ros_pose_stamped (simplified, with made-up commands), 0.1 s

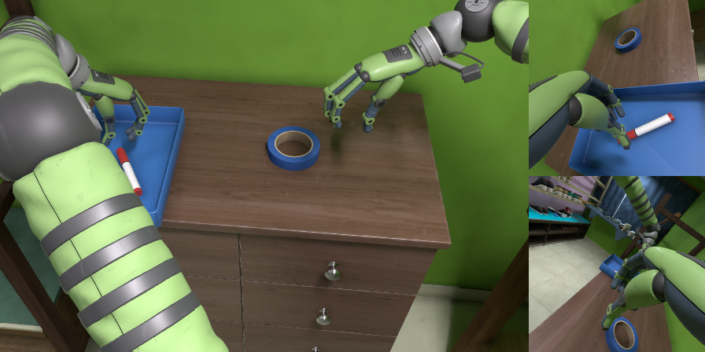R 637 125 193, -9 33 -94, -24 91 34, 50, tips 14 8 146, 23 73 144, 6 73 144. L 665 568 94, -1 7 -100, -55 83 7, 34, tips 14 -15 147, 23 -64 144, 6 -64 144. Camera -25 227 759, 68 5 -73, 9 -100 1
right_pose: {position: {x: 0.6367, y: 0.1251, z: 0.1935}, orientation: {x: 0.129, y: -0.976, z: -0.171, w: 0.025}}
right_gripper: {position: 0.0499}
right_thumb: {thumb_x: 0.0143, thumb_y: 0.0083, thumb_z: 0.1464}
right_index: {index_x: 0.0227, index_y: 0.0729, index_z: 0.1438}
right_middle: {middle_x: 0.0061, middle_y: 0.0735, middle_z: 0.1439}
left_pose: {position: {x: 0.6650, y: 0.5675, z: 0.0943}, orientation: {x: -0.287, y: 0.957, z: 0.037, w: 0.008}}
left_gripper: {position: 0.0336}
left_thumb: {thumb_x: 0.0143, thumb_y: -0.0154, thumb_z: 0.1466}
left_index: {index_x: 0.0234, index_y: -0.0636, index_z: 0.1440}
left_middle: {middle_x: 0.0057, middle_y: -0.0644, middle_z: 0.1441}

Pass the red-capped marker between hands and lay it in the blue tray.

right_pose: {position: {x: 0.6366, y: 0.1251, z: 0.1936}, orientation: {x: 0.129, y: -0.976, z: -0.171, w: 0.025}}
right_gripper: {position: 0.0502}
right_thumb: {thumb_x: 0.0144, thumb_y: 0.0081, thumb_z: 0.1464}
right_index: {index_x: 0.0228, index_y: 0.0738, index_z: 0.1440}
right_middle: {middle_x: 0.0060, middle_y: 0.0736, middle_z: 0.1439}
left_pose: {position: {x: 0.6462, y: 0.5572, z: 0.1448}, orientation: {x: -0.286, y: 0.958, z: 0.035, w: 0.006}}
left_gripper: {position: 0.0571}
left_thumb: {thumb_x: 0.0153, thumb_y: -0.0050, thumb_z: 0.1460}
left_index: {index_x: 0.0234, index_y: -0.0767, index_z: 0.1440}
left_middle: {middle_x: 0.0057, middle_y: -0.0768, middle_z: 0.1441}
